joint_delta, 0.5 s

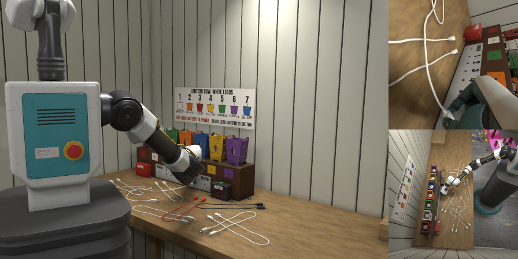R joints 15 46 69 39 -40 -42, 500 -644 46, 18 -54 -82, 95 31 1, 0, tips 17 37 124, 16 57 126, 7 45 63, -10 43 56, -22 42 51. Torso joints 415. Base. Camera -941 58 530, 89 -44 -14, -44 -90 0

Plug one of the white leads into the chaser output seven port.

R522503462525507460500t502525489i505473487m500500500r500500500l501499501 B500500500
